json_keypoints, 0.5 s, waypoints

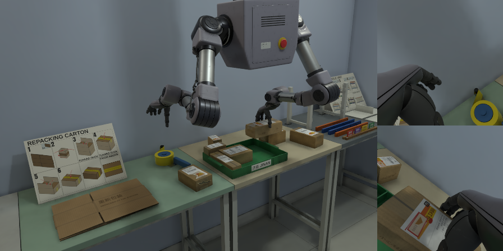R 264 -292 980, 0 0 -100, 100 -1 0, 81, tips 15 0 125, 25 95 125, 5 96 125, -15 96 122, -37 89 109. L 331 319 1121, 31 0 -95, -95 0 -31, 96, tips 15 12 123, 26 -105 124, 5 -106 125, -16 -106 122, -40 -102 103. Base. Camera -981 877 1548, 84 -45 -32, -49 -87 -6
{"right": {"points": [263.2, -292.0, 1100.2, 213.2, -291.7, 980.1, 313.9, -293.1, 980.4], "thumb": [15.0, -0.3, 124.8], "index": [24.9, 95.2, 125.3], "middle": [5.0, 95.7, 125.4], "ring": [-15.2, 95.7, 121.7], "little": [-36.8, 88.8, 109.1]}, "left": {"points": [293.5, 318.7, 1235.5, 275.5, 318.8, 1103.4, 385.8, 318.8, 1139.3], "thumb": [15.0, 12.0, 123.1], "index": [25.9, -105.5, 124.4], "middle": [5.0, -106.2, 125.3], "ring": [-16.1, -106.3, 121.7], "little": [-39.7, -102.0, 103.2]}, "base": [0.0, 0.0, 0.000]}

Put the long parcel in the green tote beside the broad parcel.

{"right": {"points": [261.4, -290.3, 1100.6, 218.6, -290.0, 980.5, 304.6, -291.2, 980.7], "thumb": [18.0, 45.7, 118.5], "index": [22.9, 67.4, 124.5], "middle": [5.0, 81.4, 124.3], "ring": [-14.2, 87.7, 122.7], "little": [-37.8, 90.8, 108.1]}, "left": {"points": [292.0, 320.1, 1235.6, 273.9, 320.4, 1103.5, 384.2, 320.3, 1139.3]}, "base": [-82.4, 80.1, 0.000]}
